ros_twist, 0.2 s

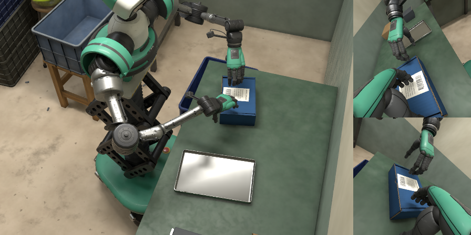R 443 -44 952, 5 17 -98, 27 95 18, 80, tips 15 0 124, 21 94 125, 4 94 125, -12 95 122, -27 96 107. L 415 146 981, -3 9 -100, -40 91 10, 80, tips 14 1 124, 21 -94 126, 4 -94 126, -12 -94 122, -27 -96 107. Base. Camera 768 -1252 2409, -26 59 -77, 93 37 -3

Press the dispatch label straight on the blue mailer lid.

right_twist: {linear: {x: -0.001, y: 0.013, z: -0.110}, angular: {x: 0.06, y: 0.00, z: 0.11}}
right_gripper: {position: 0.080}
right_thumb: {thumb_x: 0.000, thumb_y: 0.000, thumb_z: 0.000}
right_index: {index_x: 0.000, index_y: 0.000, index_z: 0.000}
right_middle: {middle_x: 0.000, middle_y: 0.000, middle_z: 0.000}
right_ring: {ring_x: 0.000, ring_y: 0.000, ring_z: 0.000}
right_little: {little_x: 0.000, little_y: 0.000, little_z: 0.000}
left_twist: {linear: {x: 0.009, y: -0.107, z: -0.098}, angular: {x: 0.11, y: 0.03, z: -0.35}}
left_gripper: {position: 0.080}
left_thumb: {thumb_x: 0.000, thumb_y: 0.000, thumb_z: 0.000}
left_index: {index_x: 0.000, index_y: 0.000, index_z: 0.000}
left_middle: {middle_x: 0.000, middle_y: 0.000, middle_z: 0.000}
left_ring: {ring_x: 0.000, ring_y: 0.000, ring_z: 0.000}
left_little: {little_x: 0.000, little_y: 0.000, little_z: 0.000}
cmd_vel: {linear: {x: 0.000, y: 0.000}, angular: {z: 0.00}}
